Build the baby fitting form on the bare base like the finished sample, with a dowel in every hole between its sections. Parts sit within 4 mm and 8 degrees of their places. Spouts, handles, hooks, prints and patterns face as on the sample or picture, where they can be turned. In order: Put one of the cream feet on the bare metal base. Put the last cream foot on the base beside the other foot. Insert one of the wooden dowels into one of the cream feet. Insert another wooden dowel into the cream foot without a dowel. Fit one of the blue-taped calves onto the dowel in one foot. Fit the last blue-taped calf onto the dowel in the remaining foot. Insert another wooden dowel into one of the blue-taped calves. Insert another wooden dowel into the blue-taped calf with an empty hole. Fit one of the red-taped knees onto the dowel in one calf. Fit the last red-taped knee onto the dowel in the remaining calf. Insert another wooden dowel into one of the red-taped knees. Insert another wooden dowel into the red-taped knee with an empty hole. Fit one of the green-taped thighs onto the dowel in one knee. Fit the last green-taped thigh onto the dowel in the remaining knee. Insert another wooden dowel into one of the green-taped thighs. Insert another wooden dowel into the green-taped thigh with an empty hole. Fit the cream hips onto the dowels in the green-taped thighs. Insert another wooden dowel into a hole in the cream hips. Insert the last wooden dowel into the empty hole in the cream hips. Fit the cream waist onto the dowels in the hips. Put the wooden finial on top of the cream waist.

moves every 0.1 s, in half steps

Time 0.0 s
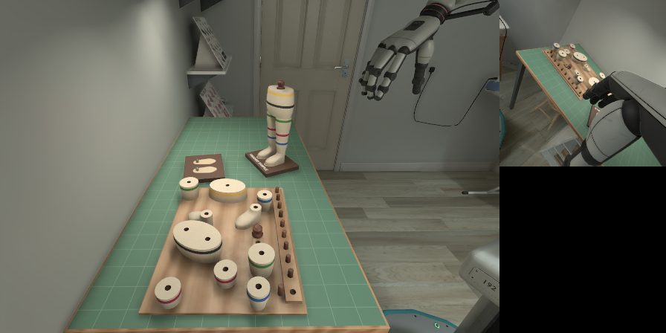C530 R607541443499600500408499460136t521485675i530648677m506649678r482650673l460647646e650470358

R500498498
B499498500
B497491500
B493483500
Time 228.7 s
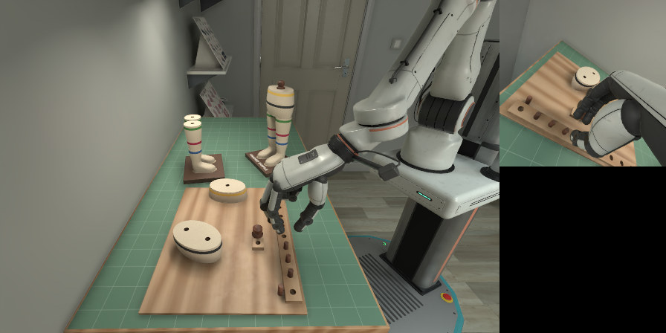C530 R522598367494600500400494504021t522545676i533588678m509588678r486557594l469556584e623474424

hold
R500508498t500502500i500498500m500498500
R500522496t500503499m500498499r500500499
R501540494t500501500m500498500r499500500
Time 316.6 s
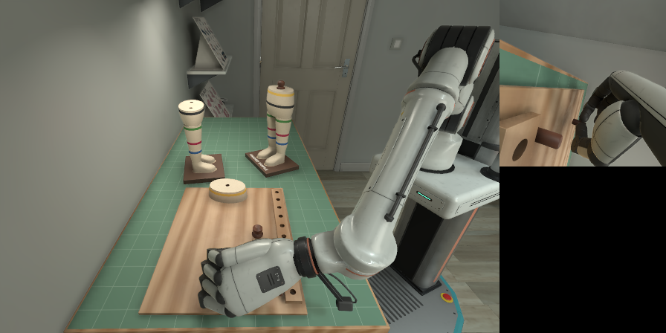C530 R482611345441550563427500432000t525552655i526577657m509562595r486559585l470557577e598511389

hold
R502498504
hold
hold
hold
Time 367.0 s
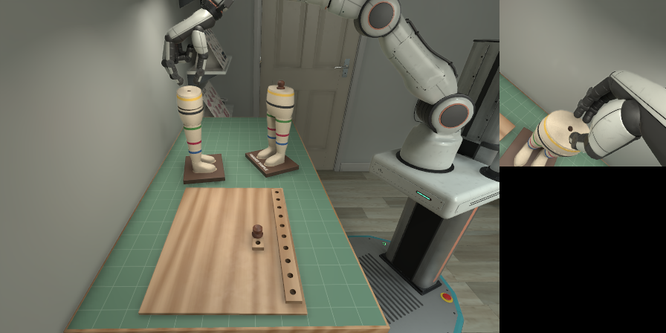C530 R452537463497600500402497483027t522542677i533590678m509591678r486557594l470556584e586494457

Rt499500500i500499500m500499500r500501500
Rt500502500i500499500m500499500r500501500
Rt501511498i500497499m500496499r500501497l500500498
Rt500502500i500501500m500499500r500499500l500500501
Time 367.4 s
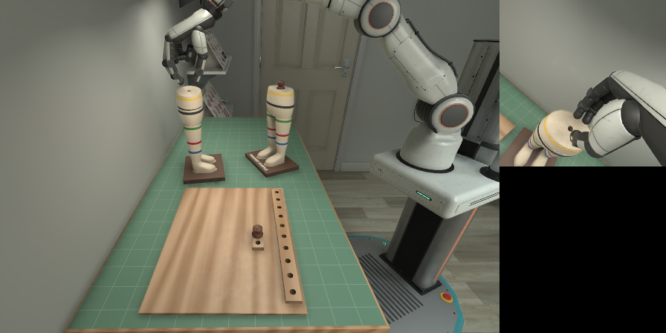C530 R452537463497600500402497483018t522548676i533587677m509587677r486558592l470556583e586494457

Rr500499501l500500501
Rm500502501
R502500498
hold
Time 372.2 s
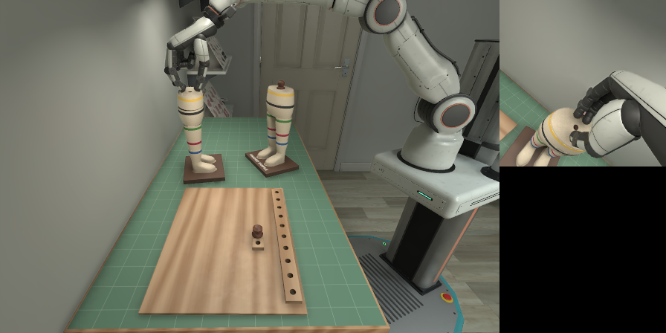C530 R453542462496600500402496483024t522544677i534589678m509589677r486557594l470556585e587492456

R496502500500500500500
Ri500499500
Rt499500500
R504504500t500499500m500499499
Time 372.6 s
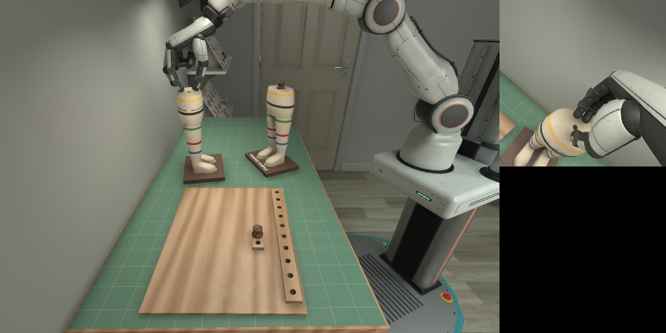C530 R452542462496600501402496483024t521545676i534589678m510592680r486557594l470556585e588492456

Rt500499501
Rt500498501m499498499
Rm499498499
R502498502500500498500
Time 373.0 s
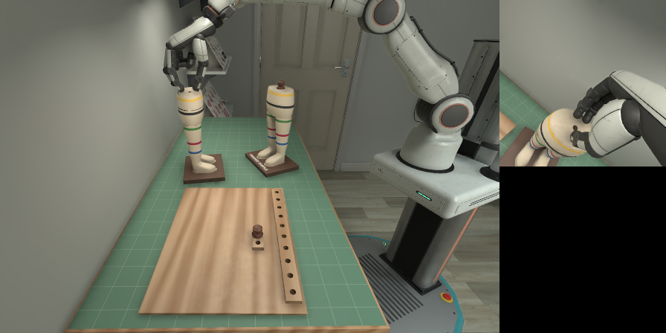C530 R452542462496600500402496483024t521544677i534589678m509590679r486557594l470556585e588492456

R502490504m500498499
R501484514498500498500t501499500m500499499
R499482530498500496500
R497492534501500494500
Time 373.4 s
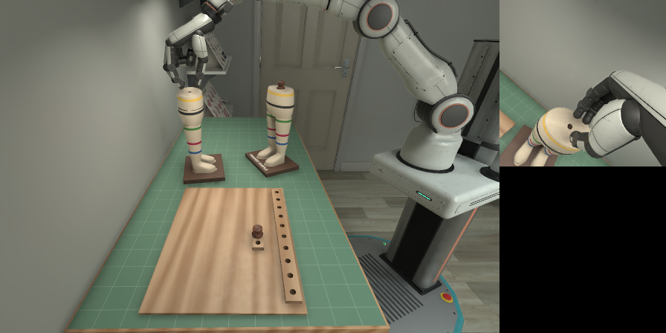C530 R451540466498600500402498483024t521543677i534589678m509589678r486557594l470556585e584496458

R498504524t500501500
R499508514500500498500
hold
hold
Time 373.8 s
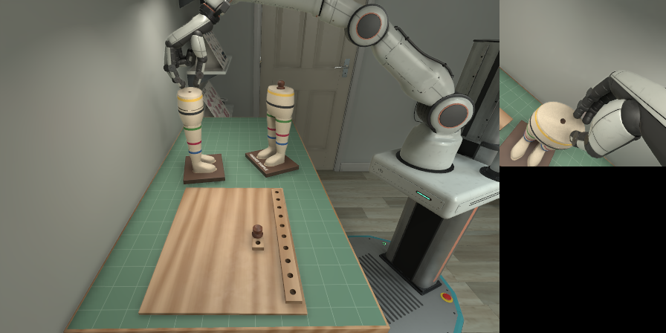C530 R451541470501600500402501483023t522544677i534589678m509589677r486557594l470556585e581500460

hold
R504498498
hold
R504500498
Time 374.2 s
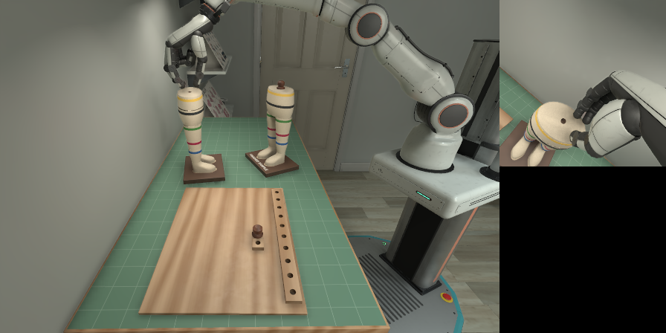C530 R451541469501600500402501483023t522544677i534589678m509589677r486557594l470556585e581500459

R504504498
R502508500
R502510500
R504512500i500501500
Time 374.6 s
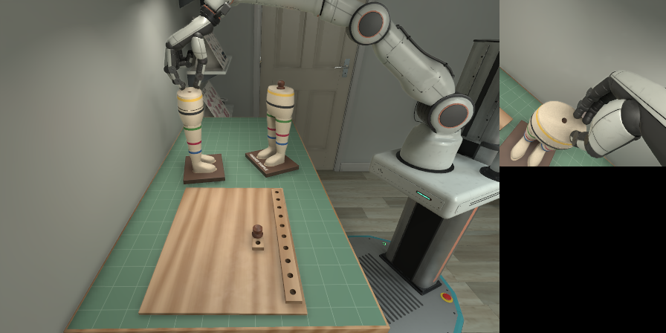C530 R451542469500600500402500483023t522544677i534589678m509589677r486557594l470556585e582499459

R504516500m500501501
R502522500t500499500
R502526500m501501501
R504530500i500501500
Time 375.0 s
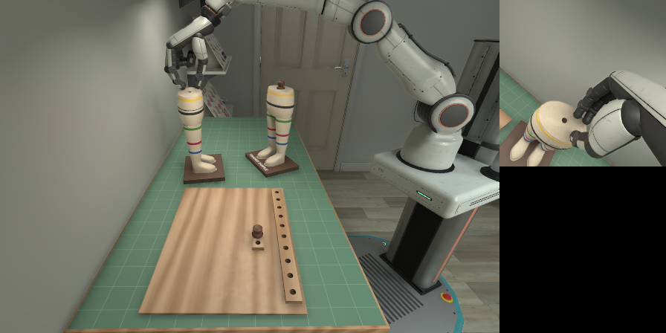C530 R451542469499600500402499483023t522544676i534589678m509588677r486557594l470556585e582498459

R504536500
R502540500t499499500m500502501
R502544498
R502548498
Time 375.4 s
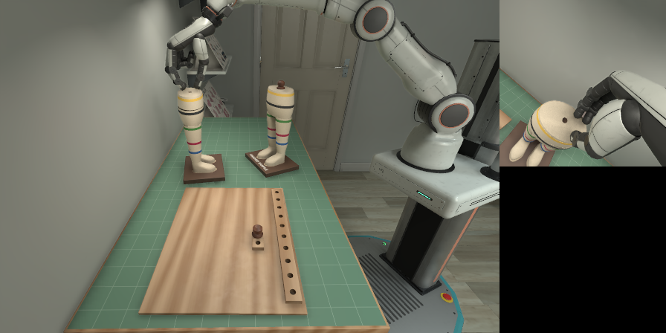C530 R451543469498600500402498483023t521544676i533589678m509588677r486557594l470556585e583497459

R502552500i500501500
R502556500t501503500i500499500m500499500r500501498l501500499
R502560498t501508499i500496500m500497499r500500496l501500496
R498502500500500500500t502513497i499494499m500494498r500500496
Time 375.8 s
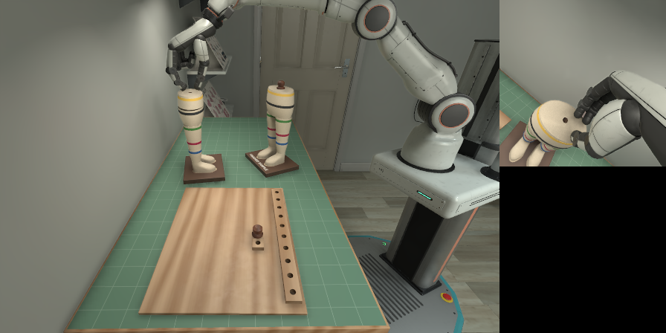C530 R451543470498600499401497483020t521547676i533589678m509587677r486557591l470556582e584496459

R498500498500500496500t502513497r500500496l501501496
Rt501509498i499495499r500500496l501501496
Rt500504499r500500496
Rr500501496l500501497
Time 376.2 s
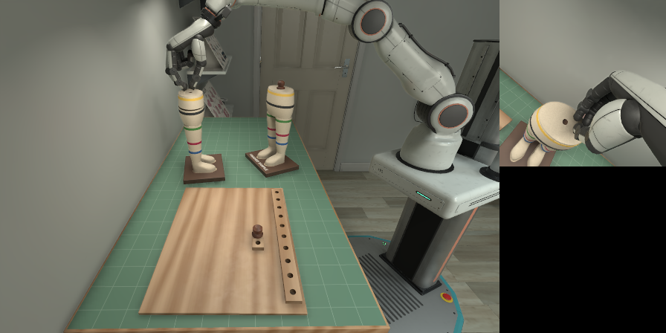C530 R451543469499600500401499483003t523559673i532583676m509583676r486557586l470557578e583497459

Rr500501496l500501497
R502498498t499486504i502505502m500505502r499500503l500499503
R503492492500500496500t499484504i502508502m500506502l500499503
R505482484t499487503i502509502l500499503
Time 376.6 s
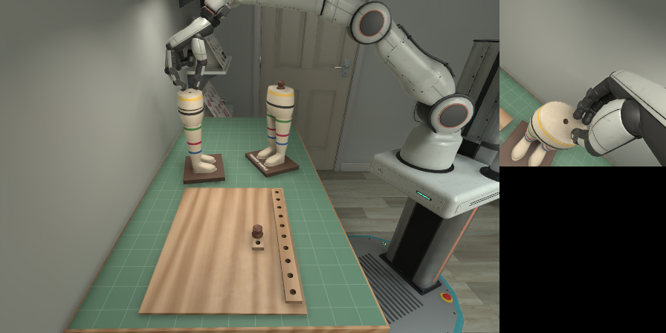C530 R451543468501600500401501483020t522546676i534588678m509588677r486557588l469556580e582498459

R509480463i500504501r500500503l500500502
R516482439i499500500r500500503l500500502
R514494439r500500503l500500502
R510506455i500498499r500500503l501500502
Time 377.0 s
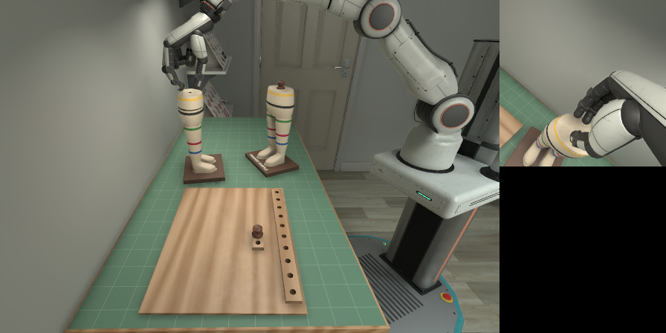C530 R453540457501600500401501483024t521544677i533590678m509589678r486557591l469556582e585495455

R506508476r500500503l501500502
hold
Rl500499502
R504498500
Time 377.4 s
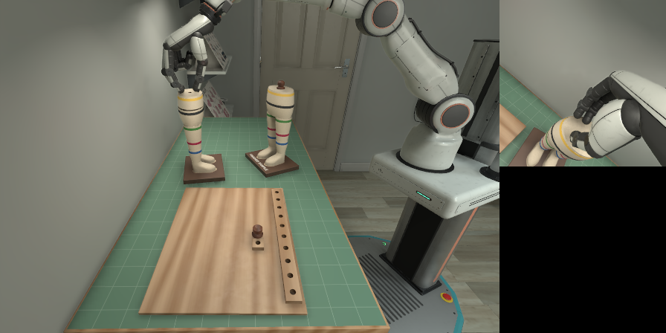C530 R453541455501600500401501483024t521544677i534589678m509589678r486557594l469556584e586493453

hold
Rl501500500
R502502500
R502506500
R504510500
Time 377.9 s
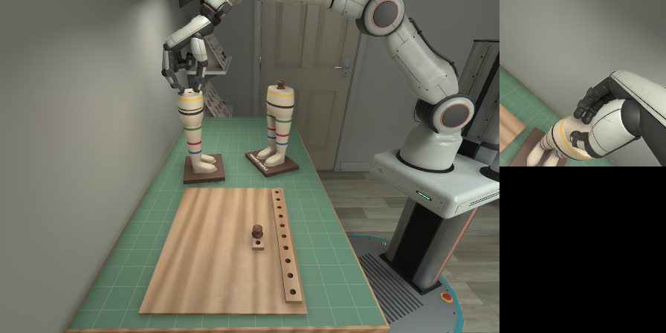C530 R453542455501600500401501483024t521544677i534589678m509589678r486557594l470555585e586493453

R504510500
R504510500
R504514500
R504520500i500501501
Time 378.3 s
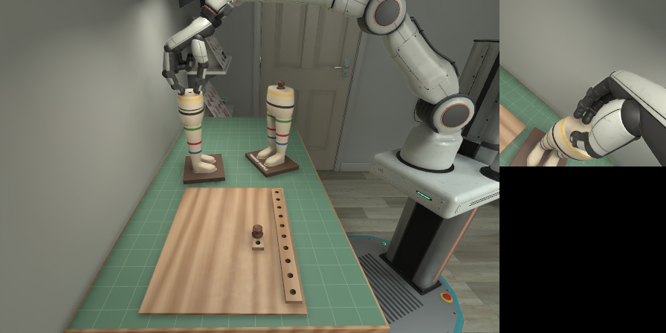C530 R453543455500600500401500483024t521544677i534589677m509589678r486557594l470555585e587492453

R504524500
R504530500
R504534500
R504538502
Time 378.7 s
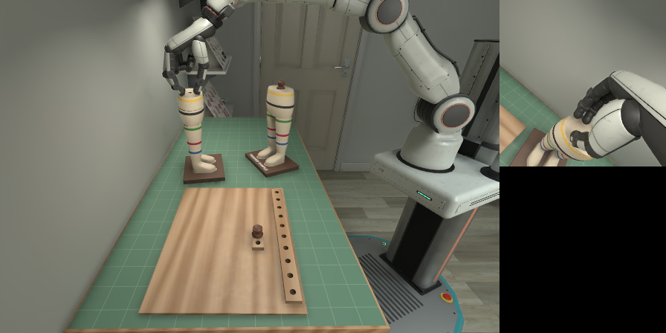C530 R453543455499600499401499483023t521544676i533589678m509589677r486557594l470555585e588492453

R504540502m500501501
R504544500
R502548500
R502554500t500499501
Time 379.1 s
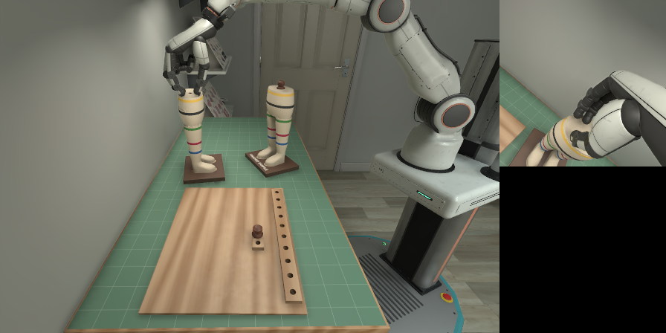C530 R454544455498600500401498483023t521544676i533589678m509589678r486557594l470555585e588491453

R502558500
R498502500500500498500
Rt500498501
hold
